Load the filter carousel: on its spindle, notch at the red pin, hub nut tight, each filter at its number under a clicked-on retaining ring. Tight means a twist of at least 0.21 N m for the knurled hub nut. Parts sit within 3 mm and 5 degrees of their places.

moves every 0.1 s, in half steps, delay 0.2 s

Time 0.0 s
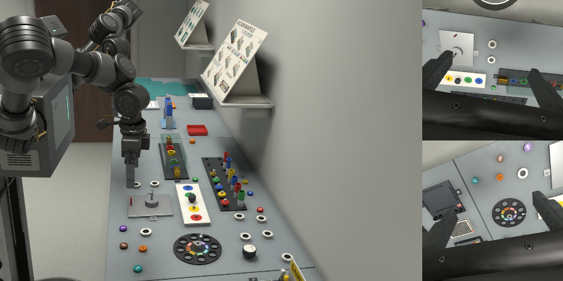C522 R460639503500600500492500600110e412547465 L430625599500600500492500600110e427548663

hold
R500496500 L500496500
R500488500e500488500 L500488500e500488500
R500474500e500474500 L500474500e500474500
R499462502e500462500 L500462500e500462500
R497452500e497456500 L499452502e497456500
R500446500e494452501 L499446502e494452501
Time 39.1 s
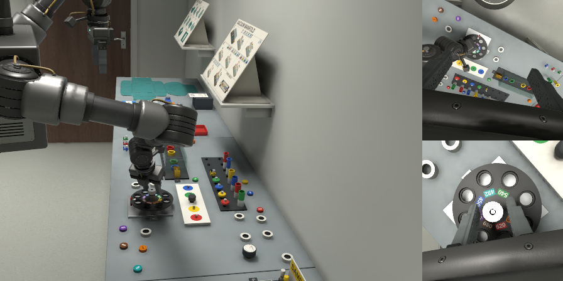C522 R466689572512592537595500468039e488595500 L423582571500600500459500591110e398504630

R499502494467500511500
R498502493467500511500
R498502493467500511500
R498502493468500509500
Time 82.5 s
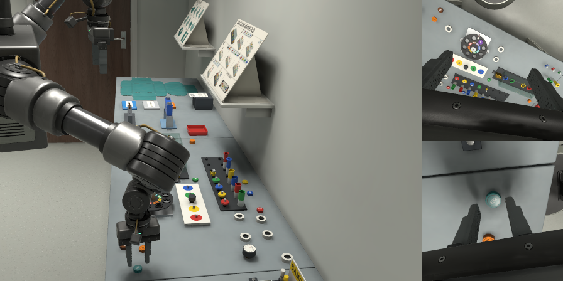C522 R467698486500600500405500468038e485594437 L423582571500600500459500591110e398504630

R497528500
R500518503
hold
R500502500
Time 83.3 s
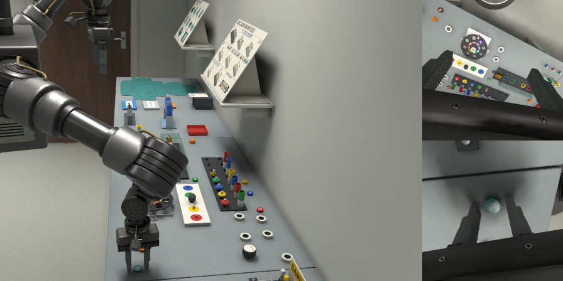C522 R466703486500600500405500468038e484597438 L422582570500600500459500591110e398504630

hold
hold
R500500500
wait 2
R500478500
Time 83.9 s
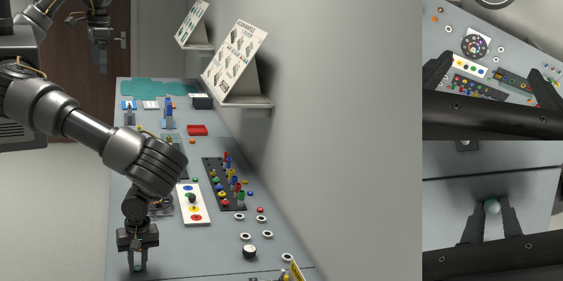C522 R466703486500600500405500468024e484597438 L423582570500600500459500591110e398504630

R500452500500498500500
R500420500500488500500
R499400504500478500500e511430498
R501396523500472500500
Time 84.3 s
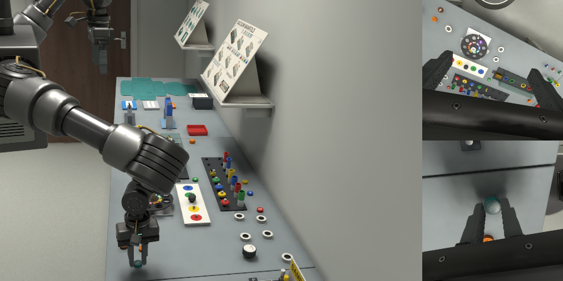C522 R466695486500600501406501465024e485592436 L423582570500600500459500591110e398504630

R500408547499470502500
R501442580497470500500
R502474608497470500500
R502496621500470500500
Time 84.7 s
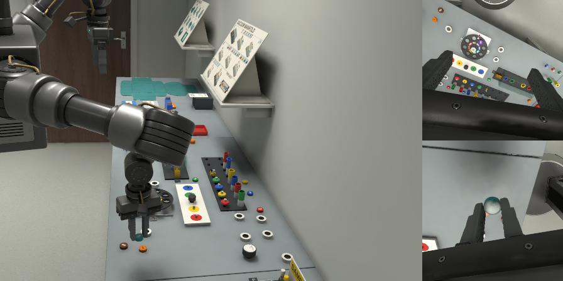C522 R466677494500600501415501447024e490580445 L422582570500600500459500591110e398504630

R502500621500470500500e520496627
R499500619500472500500e511496623
R499498619500472500500e501496623
R499500619503470500500e493498614
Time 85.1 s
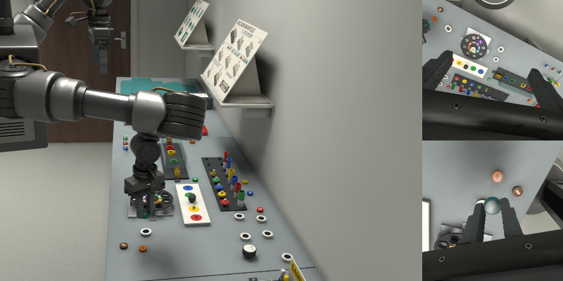C522 R467676516500600500427500432024e494579466 L423582571500600500459500591110e398504630

R502500618503470500500
R504498620500470500500
R504498620500472500500
R501498620501472498500
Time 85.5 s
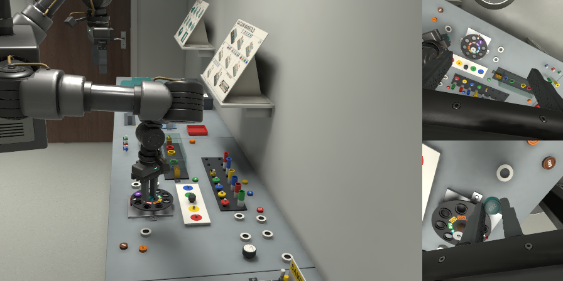C522 R467676543500600500444500417024e492579495 L423582570500600500459500591110e398504630

R500500617501470498500
R502500618501470498500
R502506616500470500500e448498601
R501532596500472500500
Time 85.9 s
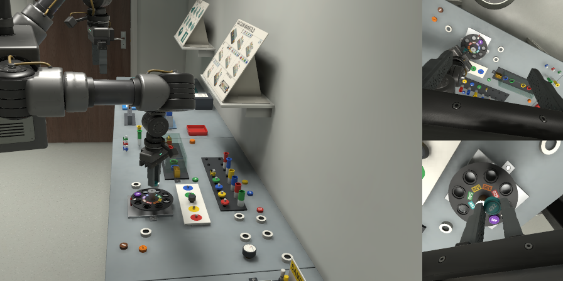C522 R468676568500600500463500407024e484579516 L423582570500600500459500591110e398504630

R501560573501474498500
R501570538503482500500
R502556511
R504534495
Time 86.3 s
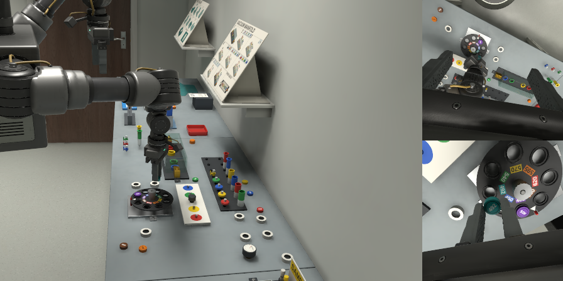C522 R468684583500600499479499402024e476583529 L422582571500600500459500591110e398504630

R501514496
hold
hold
hold
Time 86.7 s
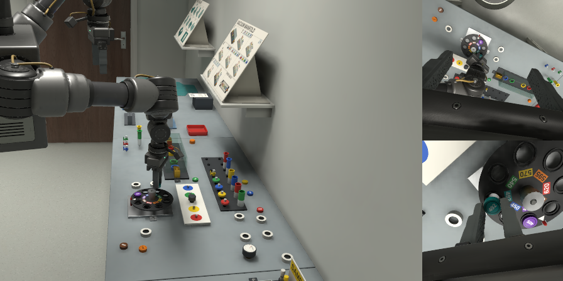C522 R468690583500600501480501402024e474588531 L423582570500600500459500591110e398504630

R498510499
R497520498
R497524498
R498518499
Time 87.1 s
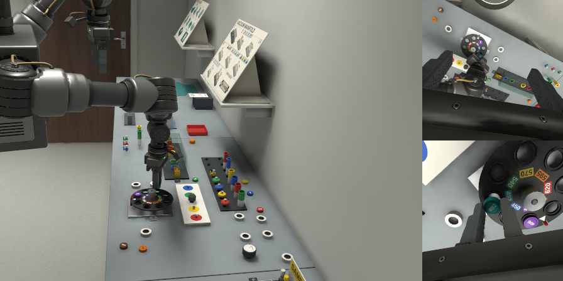C522 R468692583500600500480500402024e474590531 L423582571500600500459500591110e398504630

R500512500
R500508500
hold
hold
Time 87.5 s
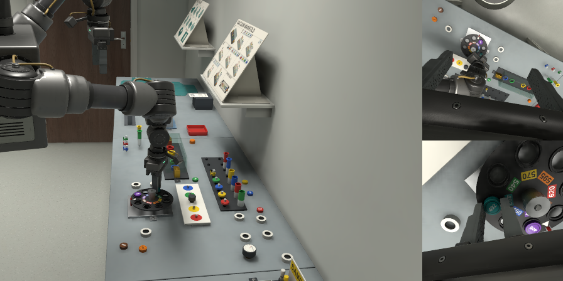C522 R468695583500600500480500402024e473592532 L423582571500600500459500591110e398504630

R500500500500500500510
R500500500500500500507
hold
hold
R500498500
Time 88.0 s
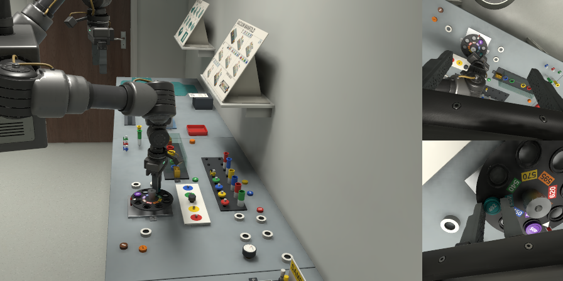C522 R468695583500600501480500402030e473592532 L423582570500600500459500591110e398504630

R498482499
R500462497
R501440486
R499430467500500500507
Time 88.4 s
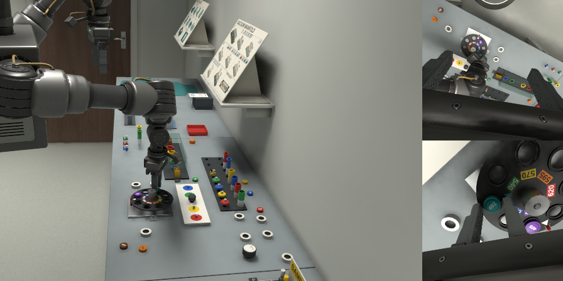C522 R468691583500600501480501402031e474590531 L423582571500600500459500591110e398504630

R499448434e543452445
R499474407
R499496390
R500500388
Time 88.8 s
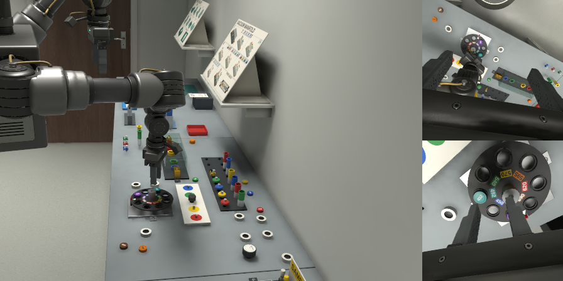C522 R467682574500600501480501402038e480582525 L422582571500600500459500591110e398504630

R499502390
R498500392
R498500392e527492410
R498500392
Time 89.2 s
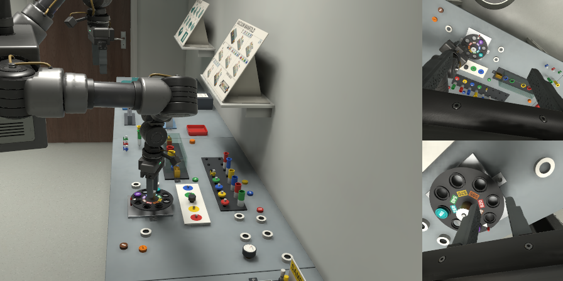C522 R467681551500600501480501402038e489581506 L423582570500600500459500591110e398504630

R499500390
R499504390
R500512393
R498526399
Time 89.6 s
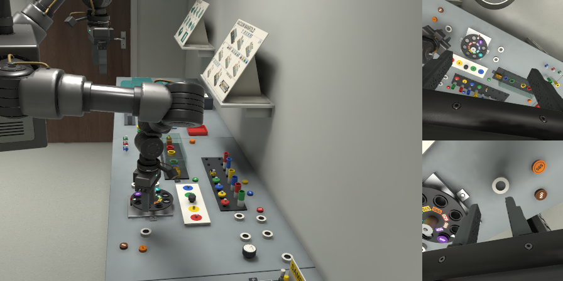C522 R467681527500600501480501402038e494580482 L423582571500600500459500591110e399504630

R498552422e494536431
R499574447e491550458
R501572471498500499500e492552477
R500552490e494540491
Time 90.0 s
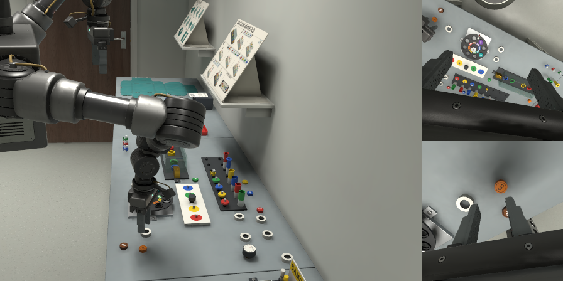C522 R467691510500600501480501402038e493586466 L422582570500600500459500591110e398504630

R500528500
hold
hold
hold
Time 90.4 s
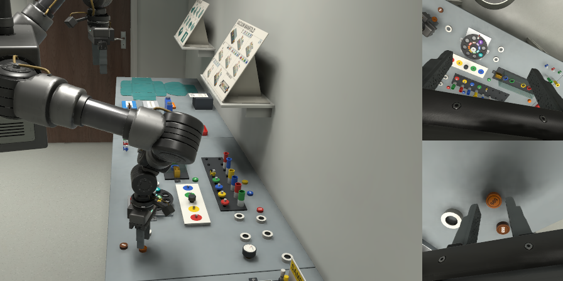C522 R467698509500600500480500402038e492592465 L423582571500600500459500591110e398504630

hold
R498512499
R497526498e493528492
R498528496e491534486
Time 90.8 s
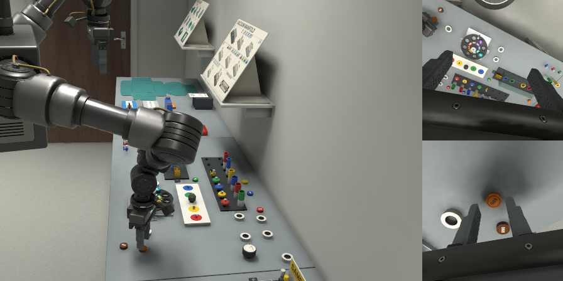C522 R467698509500600500480500402038e492592465 L423582570500600500459500591110e398504630

R500518497e492526487
R500508500e496514492
hold
hold
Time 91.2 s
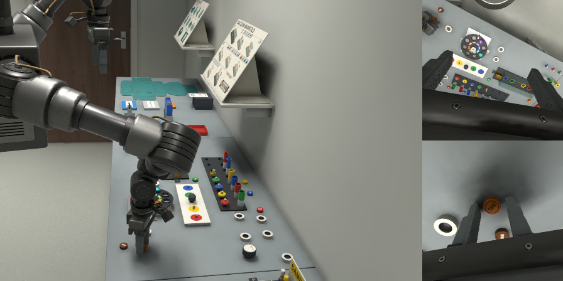C522 R466703508500600500480500402038e491597464 L423582570500600500459500591110e398504630

R500500500500500500483
hold
hold
hold
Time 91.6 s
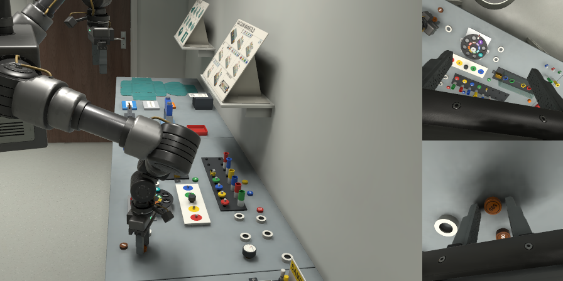C522 R467703508500600500480500402032e490598463 L423582571500600500459500591110e398504630

hold
hold
R500480507
R501462518500498500500
R505448546500490500500
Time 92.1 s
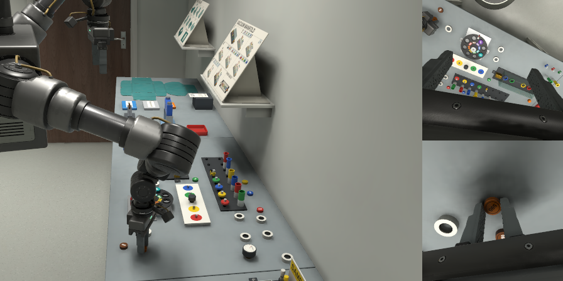C522 R467703508500600500480500402024e491598463 L423582570500600500459500591110e398504630

R508448576500480500500
R512460601500474500500
R512476611500472500500e499478609
R514488615500472500500
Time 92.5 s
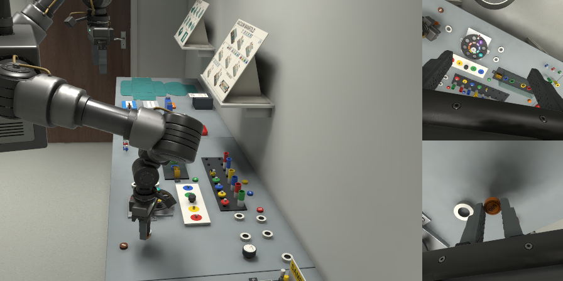C522 R468694516500600501487501401024e492592471 L423582570500600500459500591110e398504630

R514492612500472500500
R512494611500472500500
R511496606501474498500
R510496587501484498500
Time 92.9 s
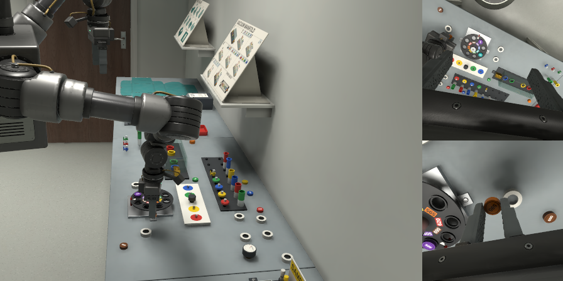C522 R471691542500600500509500400024e490589497 L423582571500600500459500591110e398504630

R506496562
R503498532
hold
hold
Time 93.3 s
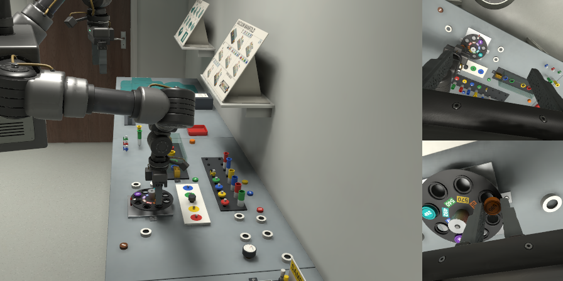C522 R472690557500600500519500402024e487589507 L423582571500600500459500591110e398504630

hold
hold
R500510500
R501518498
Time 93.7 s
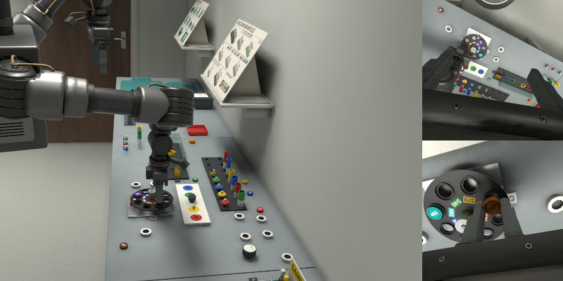C522 R473690559500600501519501402024e487589509 L423582570500600500459500591110e398504630

R501520498
R501516498
R500512500
R500508500
